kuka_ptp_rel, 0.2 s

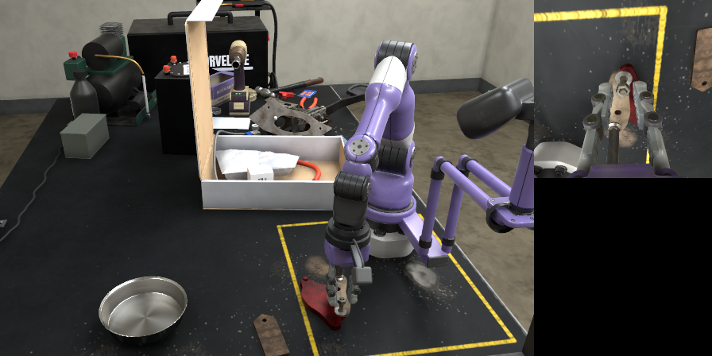R joints -56 17 110 0 52 146, 168 254 80, 0 0 -100, 100 0 0, 21. Camera 385 883 658, -12 -87 -48, -99 14 0

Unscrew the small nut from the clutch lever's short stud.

PTP_REL {A1 -0.01, A2 0.01, A3 -0.01, A4 0.01, A5 0.00, A6 12.97}
GRIP(10.3)
